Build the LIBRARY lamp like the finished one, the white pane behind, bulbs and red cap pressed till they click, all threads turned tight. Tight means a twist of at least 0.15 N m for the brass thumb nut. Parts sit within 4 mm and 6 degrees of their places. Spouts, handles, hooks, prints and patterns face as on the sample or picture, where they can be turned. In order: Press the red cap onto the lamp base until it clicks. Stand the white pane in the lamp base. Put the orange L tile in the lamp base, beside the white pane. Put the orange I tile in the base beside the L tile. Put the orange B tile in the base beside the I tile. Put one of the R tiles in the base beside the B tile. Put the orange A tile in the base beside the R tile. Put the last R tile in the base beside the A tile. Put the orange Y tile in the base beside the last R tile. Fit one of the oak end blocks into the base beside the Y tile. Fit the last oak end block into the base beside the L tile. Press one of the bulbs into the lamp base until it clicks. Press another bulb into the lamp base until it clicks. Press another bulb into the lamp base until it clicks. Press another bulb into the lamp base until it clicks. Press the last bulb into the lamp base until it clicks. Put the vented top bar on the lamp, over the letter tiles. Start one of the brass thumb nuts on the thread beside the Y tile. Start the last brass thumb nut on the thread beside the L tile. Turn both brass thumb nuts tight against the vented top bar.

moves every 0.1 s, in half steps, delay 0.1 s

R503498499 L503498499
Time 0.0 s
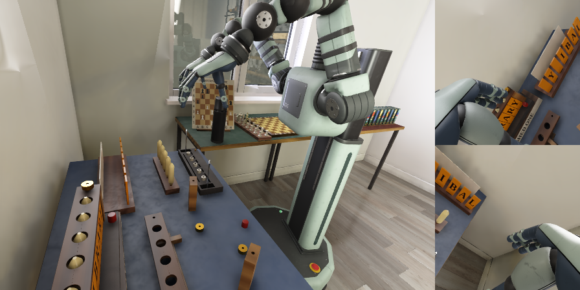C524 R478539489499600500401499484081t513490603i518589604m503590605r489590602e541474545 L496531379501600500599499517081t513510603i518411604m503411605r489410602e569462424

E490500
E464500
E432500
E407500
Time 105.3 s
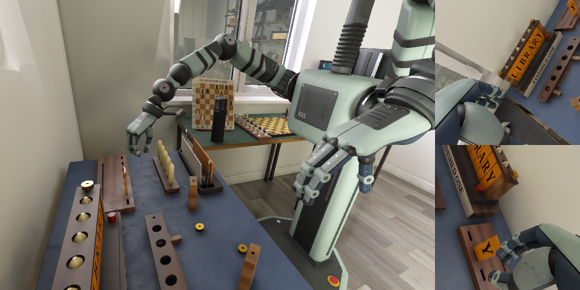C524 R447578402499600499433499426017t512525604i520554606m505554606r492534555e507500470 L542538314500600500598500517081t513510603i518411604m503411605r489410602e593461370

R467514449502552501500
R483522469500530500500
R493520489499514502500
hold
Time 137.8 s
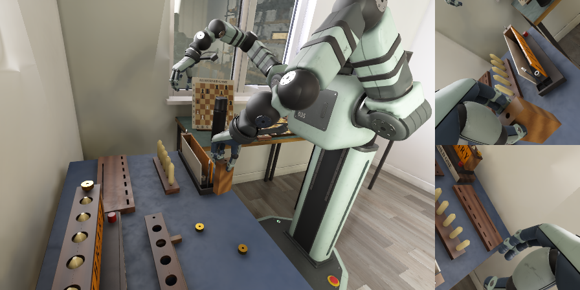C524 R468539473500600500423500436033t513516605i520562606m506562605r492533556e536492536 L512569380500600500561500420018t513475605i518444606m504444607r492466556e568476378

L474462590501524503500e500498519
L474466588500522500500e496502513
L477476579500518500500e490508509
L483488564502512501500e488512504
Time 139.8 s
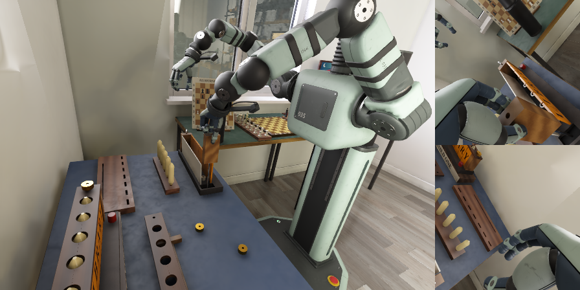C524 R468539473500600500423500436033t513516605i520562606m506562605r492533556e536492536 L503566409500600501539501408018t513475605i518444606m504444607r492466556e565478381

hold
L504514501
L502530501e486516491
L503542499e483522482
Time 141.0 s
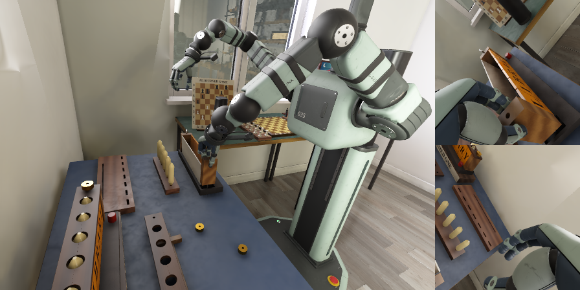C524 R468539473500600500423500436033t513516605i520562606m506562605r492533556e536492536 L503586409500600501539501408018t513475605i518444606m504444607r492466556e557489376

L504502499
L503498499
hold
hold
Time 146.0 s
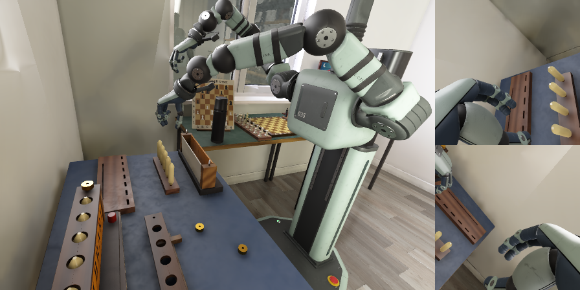C524 R468523473500600500410500457033t513516605i520562606m506562605r492533556e536484530 L470560418501600499591499459034t513484605i520438605m506437606r492466556e557488387

L503500497e494512487
Le495508496
hold
hold
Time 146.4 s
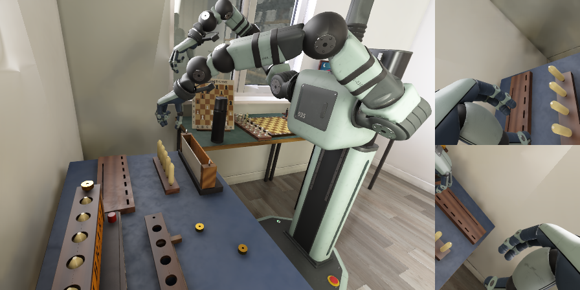C524 R468523473500600500410500457033t513516605i520562606m506562605r492533556e536484530 L470561418501600500591499459034t513484605i520438605m506437606r492466556e556489383

hold
B502498495
B508494481
B516488463
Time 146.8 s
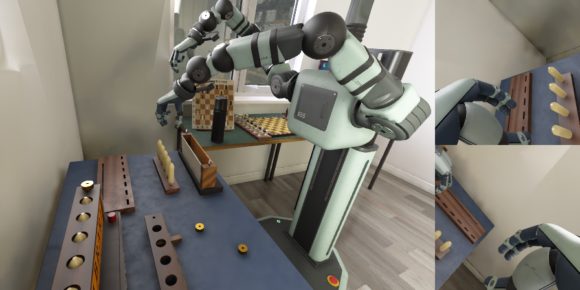C524 R468523475500600500409500458033t513516605i520562606m506562605r492533556e537484531 L469560419500600500591499458034t513484605i520438605m506437606r492466556e556489384

B521483450
B523481446
B521483452
B515489466
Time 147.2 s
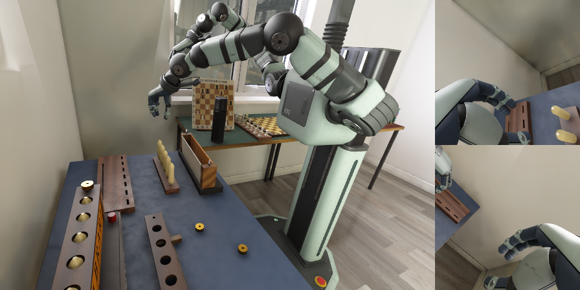C524 R463523496500600500405500470033t513516605i520562606m506562605r492533556e539484543 L457561441501600499584499446034t513484605i520438605m506437606r492466556e538490395

B506495485
hold
hold
hold
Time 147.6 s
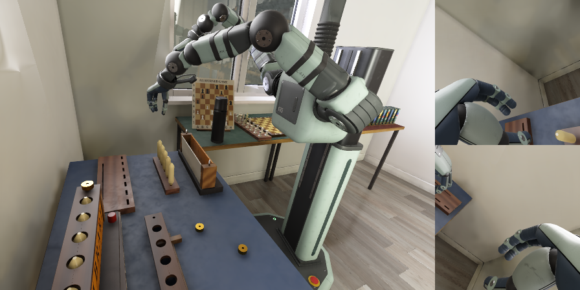C524 R462523506500600500403500476033t513516605i520562606m506562605r492533556e541484548 L453560451501600499581499441034t513484605i520438605m506437606r492466556e531489400

hold
hold
hold
hold
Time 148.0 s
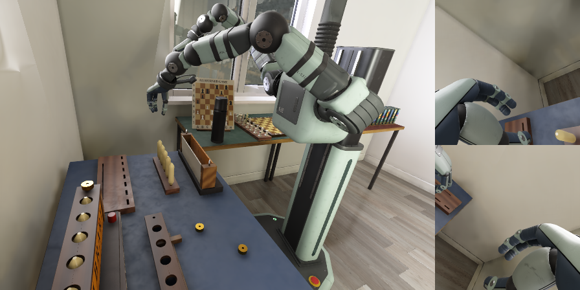C524 R462523506500600500403500476033t513516605i520562606m506562605r492533556e540484548 L452561451501600499581499441034t513484605i520438605m506437606r492466556e531489400

hold
hold
hold
R502508498e498510500 L502508498e498514502
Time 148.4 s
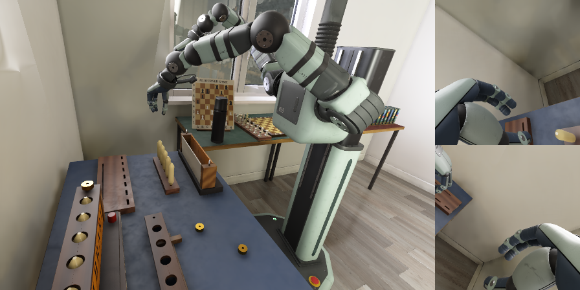C524 R462523506500600500403500476033t513516605i520562606m506562605r492533556e540484548 L453560451501600499581499441034t513484605i520438605m506437606r492466556e531489400

R502524498e498526500 L502524498e498530502
R502540498e498540500 L502540498e498544502
R502550498e498546502 L502550498e496550501
R502548498e498546502 L504548499e496548501
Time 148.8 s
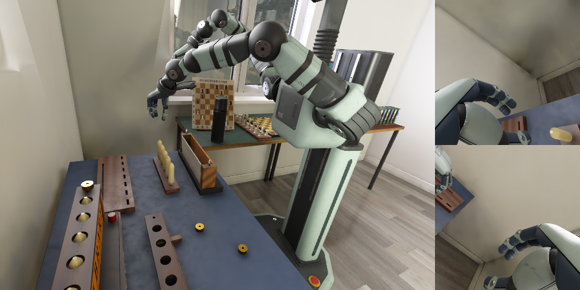C524 R462530506500600500403500476033t513516605i520562606m506562605r492533556e540489548 L453567451501600499581499441034t513484605i520438605m506437606r492466556e531494400

R502542498e496544499 L504542499e498546502
R504540499e496544499 L502540498e498546502
R504534499e498540498 L502536498e498544502
R502522498e499530494 L502522500e502536502
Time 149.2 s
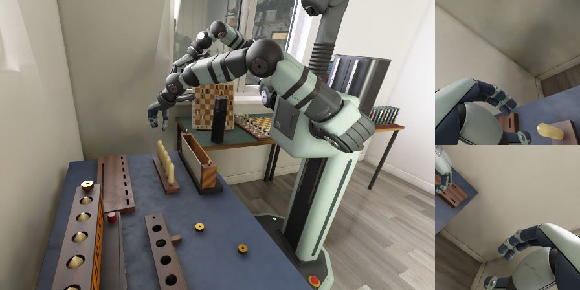C524 R462540506500600500403500476033t513516605i520562606m506562605r492533556e540499549 L453577451501600499581499441034t513484605i520438605m506437606r492466556e530504400

hold
hold
hold
hold
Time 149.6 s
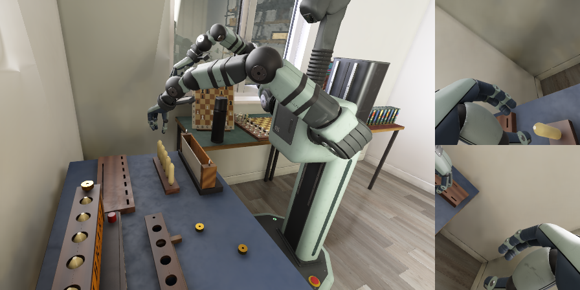C524 R462541506500600500403500476033t513516605i520562606m506562605r492533556e540503548 L453579451500600499581499441034t513484605i520438605m506437606r492466556e531508400

R502500500
L502506498t500498500m500501500
L504516497t500494499i500503500m500503499r500500499
L504524497t500498500i500501500m500502500r500499500
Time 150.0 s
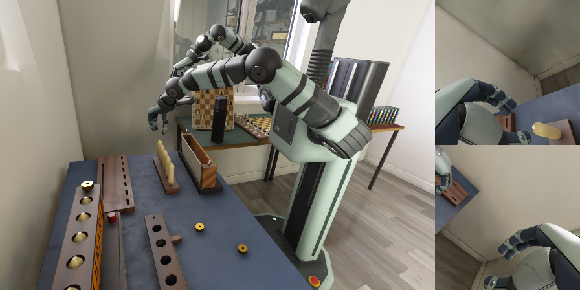C524 R462541506500600500403500476033t513516605i520562606m506562605r492533556e540503548 L453580451501600499581499441032t513483605i520438605m506438606r492466556e531508400

L504524499i500501500r500500501
L504518499r500500501
hold
L502502498
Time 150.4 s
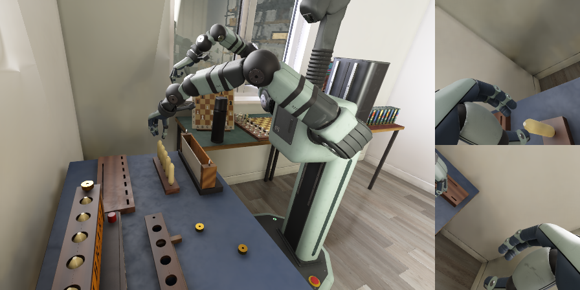C524 R462541506500600500403500476033t513516605i520562606m506562605r492533556e540503548 L453585451501600499581499441029t513481605i520439605m506440606r492466556e529510400

hold
hold
L502510498
L504522499
L504528501
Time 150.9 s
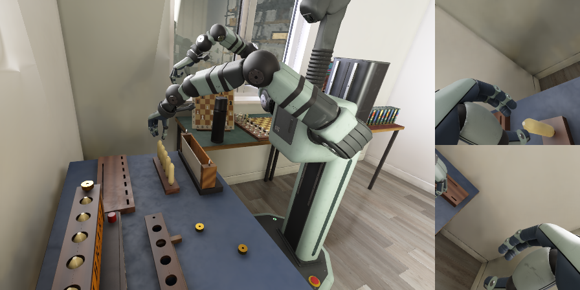C524 R462541506500600500403500476033t513516605i520562606m506562605r492533556e540503548 L453586451501600499581499441029t513481605i520439605m506440606r492466556e529510400

L502526500
L500522498
L502516498500500500500
L502508498
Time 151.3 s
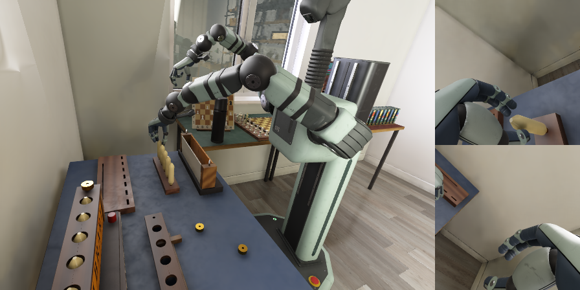C524 R462541506500600500403500476033t513516605i520562606m506562605r492533556e540503548 L453591451501600499581499441029t513481605i520439605m506440606r492466556e528513400

hold
hold
hold
Lt501491500i498503500m498504501
hold
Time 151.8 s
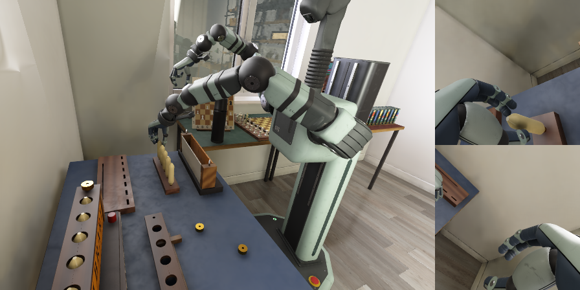C524 R462541506500600500403500476033t513516605i520562606m506562605r492533556e540503548 L453593451501600499581499441029t513481605i520439605m505440606r492466556e527514400

Lt501492500i499503501m498504501
Li500503500m499505499
Li500503500m500506499
Li500504500m500505499
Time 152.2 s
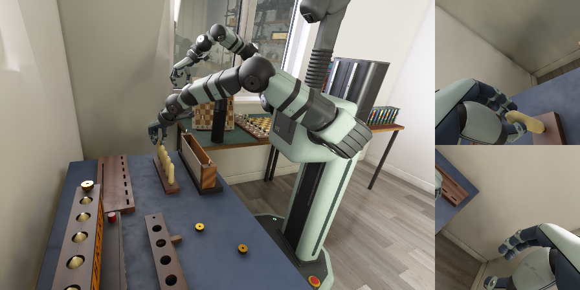C524 R462541506500600500403500476033t513516605i520562606m506562605r492533556e540503548 L453593451501600499581499441015t514472605i518443606m503446606r492466556e527514400

hold
Lt499498499i500504500m500504499
Li499504500m500506498
Li499505499m501506497
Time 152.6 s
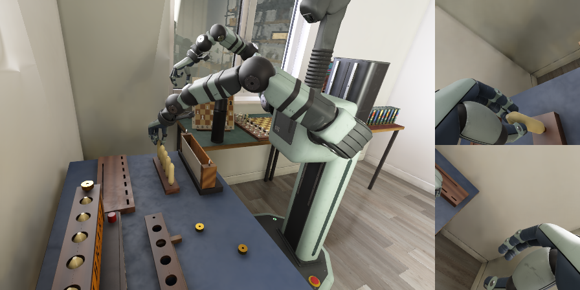C524 R462541506500600500403500476033t513516605i520562606m506562605r492533556e540503548 L453593451501600499581499441013t514473605i518446606m503449606r492466556e527514400

Lt499495498
Lt499492498
Lt499489497m500502498
L502488498
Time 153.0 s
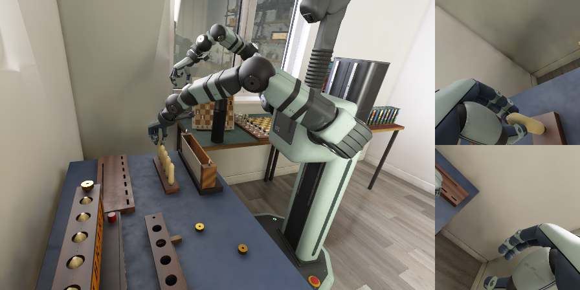C524 R462541506500600500403500476033t513516605i520562606m506562605r492533556e540503548 L453593451501600499581499441012t513474605i517448606m504451605r492466556e527514400

L504476499
L504472501
L502474500
L502484498
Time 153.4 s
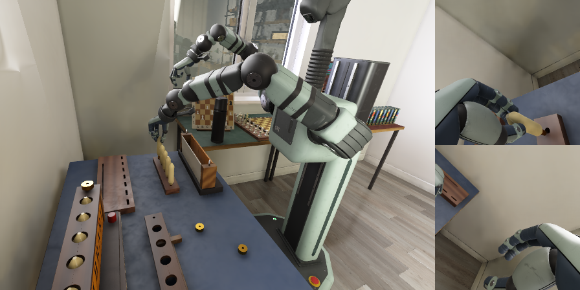C524 R462541506500600500403500476033t513516605i520562606m506562605r492533556e540503548 L453589451501600499581499441012t512473604i518447606m503450604r492466556e528512400

L502494498
L502498498
hold
L502494498
L502478498
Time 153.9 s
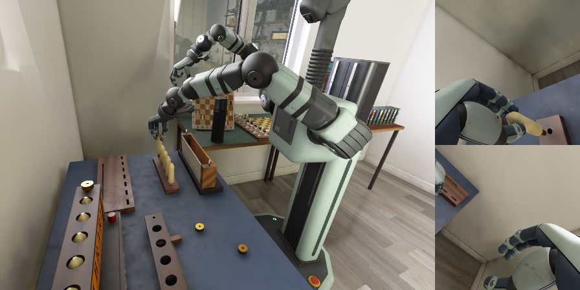C524 R462541506500600500403500476033t513516605i520562606m506562605r492533556e540503548 L453587451501600499581499441012t512473604i518447606m503450604r492466556e529511400

L504458499
L511432493500506500500
L522416485502510498500
L547424466504516499500
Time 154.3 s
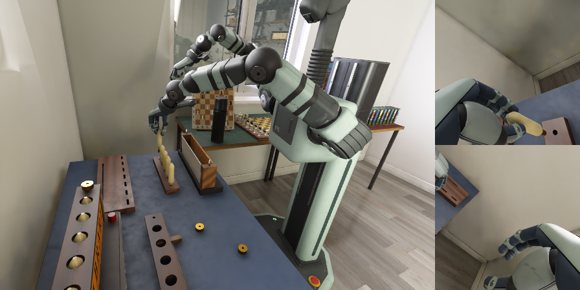C524 R462541506500600500403500476033t513516605i520562606m506562605r492533556e540503548 L454579451501600499580499440012t512473604i518447606m503450604r492466556e531507399

L571446451504520499500
L586466441504522499500
L591482437504524499500
L591488437504524497500
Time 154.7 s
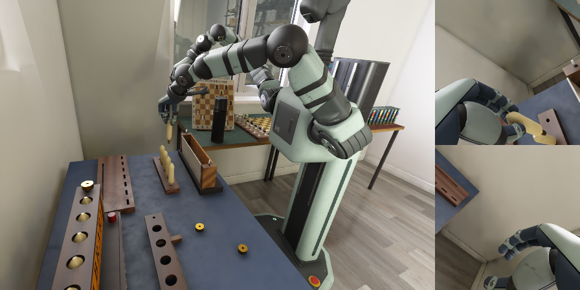C524 R462541506500600500403500476033t513516605i520562606m506562605r492533556e540503548 L464567443502600501573500431012t512473604i518447606m503450604r492466556e541495386

L591490437504524497500e551482418
L591492435504524497500
L589498437504524497500
L576528445502522496500
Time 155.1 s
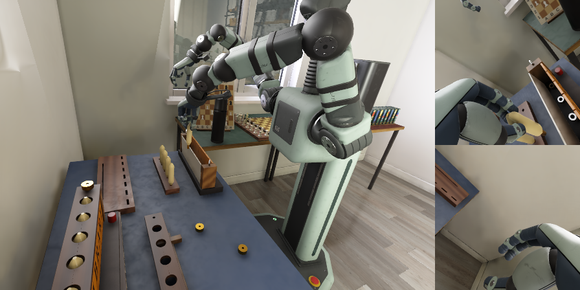C524 R462541506500600500403500476033t513516605i520562606m506562605r492533556e540503548 L486564428504600505558502418012t512473604i518447606m503450604r492466556e554489368

L560558457502518496500
L534576474500512498500
L513578490500506498500
L504564499
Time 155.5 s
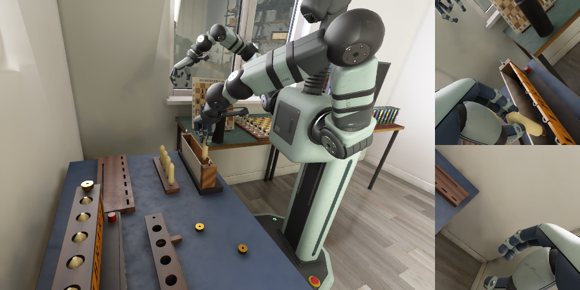C524 R462541506500600500403500476033t513516605i520562606m506562605r492533556e540503548 L499572419507600507547503412012t512473604i518447606m503450604r492466556e557492359

L502542498
L502518498
hold
hold
